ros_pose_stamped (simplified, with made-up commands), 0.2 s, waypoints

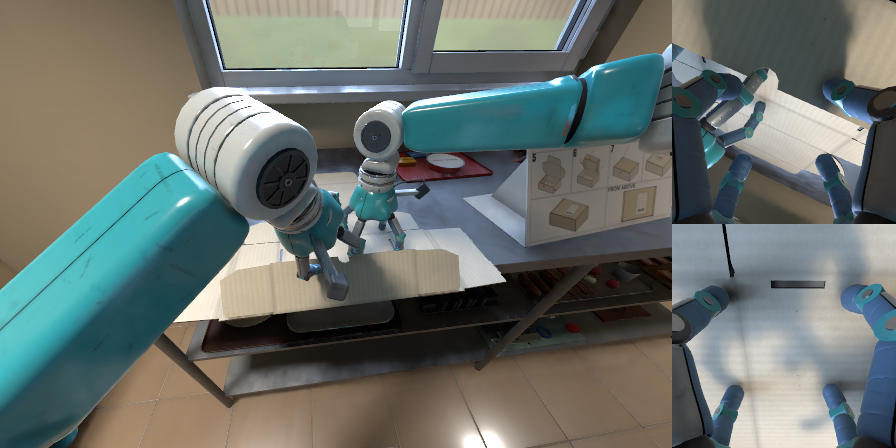R 481 -119 14, 0 0 -100, -72 70 1, 99, tips 0 -56 123, 57 0 123, 0 56 123, -57 0 123. L 414 -28 85, 47 -26 -84, -73 41 -54, 77, tips 0 44 123, 46 0 123, 0 -46 123, -46 0 123. Base. Head -7 39. Camera 159 -11 325, 77 -10 -63, -13 -99 0
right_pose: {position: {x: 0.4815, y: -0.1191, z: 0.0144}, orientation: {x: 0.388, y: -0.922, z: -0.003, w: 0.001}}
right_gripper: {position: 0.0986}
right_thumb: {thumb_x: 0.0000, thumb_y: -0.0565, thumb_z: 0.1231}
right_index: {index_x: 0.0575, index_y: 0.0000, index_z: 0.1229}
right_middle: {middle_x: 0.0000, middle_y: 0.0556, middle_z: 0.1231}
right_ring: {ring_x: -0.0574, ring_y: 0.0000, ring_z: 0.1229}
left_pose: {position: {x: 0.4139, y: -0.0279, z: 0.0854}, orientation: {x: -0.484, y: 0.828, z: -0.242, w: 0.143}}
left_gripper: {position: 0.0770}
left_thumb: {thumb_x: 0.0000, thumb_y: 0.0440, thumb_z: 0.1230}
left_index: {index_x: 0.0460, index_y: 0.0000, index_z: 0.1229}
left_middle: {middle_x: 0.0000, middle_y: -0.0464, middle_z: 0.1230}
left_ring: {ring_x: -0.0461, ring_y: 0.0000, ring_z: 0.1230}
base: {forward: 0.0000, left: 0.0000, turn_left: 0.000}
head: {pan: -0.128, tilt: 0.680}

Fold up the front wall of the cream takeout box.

right_pose: {position: {x: 0.4789, y: -0.1208, z: -0.0005}, orientation: {x: 0.392, y: -0.920, z: -0.003, w: -0.001}}
right_gripper: {position: 0.0997}
right_thumb: {thumb_x: 0.0000, thumb_y: -0.0555, thumb_z: 0.1232}
right_index: {index_x: 0.0474, index_y: 0.0000, index_z: 0.1248}
right_middle: {middle_x: 0.0000, middle_y: 0.0575, middle_z: 0.1233}
right_ring: {ring_x: -0.0584, ring_y: 0.0000, ring_z: 0.1239}
left_pose: {position: {x: 0.4232, y: -0.0280, z: 0.0662}, orientation: {x: -0.489, y: 0.827, z: -0.239, w: 0.142}}
left_gripper: {position: 0.0724}
left_thumb: {thumb_x: 0.0000, thumb_y: 0.0396, thumb_z: 0.1229}
left_index: {index_x: 0.0463, index_y: 0.0000, index_z: 0.1229}
left_middle: {middle_x: 0.0000, middle_y: -0.0467, middle_z: 0.1230}
left_ring: {ring_x: -0.0463, ring_y: 0.0000, ring_z: 0.1229}
base: {forward: 0.0000, left: 0.0000, turn_left: -0.001}
